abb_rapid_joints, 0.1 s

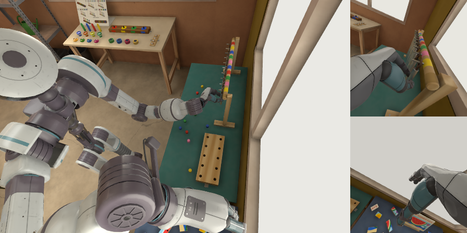R joints 112 49 -66 95 -105 96 -138, 710 -264 745, 0 0 -100, 100 0 0, 119, tips 21 -14 152, 30 130 154, 6 130 155. L joints 22 12 0 107 -42 -89 119, 682 473 259, 73 31 -61, 39 -92 -1, 5, tips 22 -40 153, 25 -75 155, 9 -56 78. Torso joints 561. Base. Camera 717 -313 1253, -24 50 -83, 96 26 -13
T_ROB_R: MoveAbsJ [111.8,49.2,-66.3,94.9,-105.0,96.1,-138.4], vmax, fine, tool0;
T_ROB_R: g_MoveTo 119.0;
T_ROB_R: Set_thumb [21.3,-13.6,151.9];
T_ROB_R: Set_index [30.0,129.6,153.6];
T_ROB_R: Set_middle [5.7,130.3,154.5];
T_ROB_L: MoveAbsJ [22.1,11.7,0.4,107.0,-42.2,-89.0,119.2], vmax, fine, tool0;
T_ROB_L: g_MoveTo 4.8;
T_ROB_L: Set_thumb [22.3,-40.0,153.3];
T_ROB_L: Set_index [24.7,-74.5,155.4];
T_ROB_L: Set_middle [8.9,-55.8,78.3];
Set_torso [560.5];
Set_base [0.0,0.0,0.0];

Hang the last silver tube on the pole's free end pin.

T_ROB_R: Set_thumb [21.2,-13.5,151.9];
T_ROB_L: MoveAbsJ [22.1,11.7,0.4,107.1,-42.3,-89.1,119.1], vmax, fine, tool0;
T_ROB_L: g_MoveTo 10.4;
T_ROB_L: Set_thumb [22.3,-34.9,153.3];
T_ROB_L: Set_index [24.2,-80.1,155.4];
T_ROB_L: Set_middle [8.9,-55.3,80.2];
Set_base [0.0,0.1,0.0];
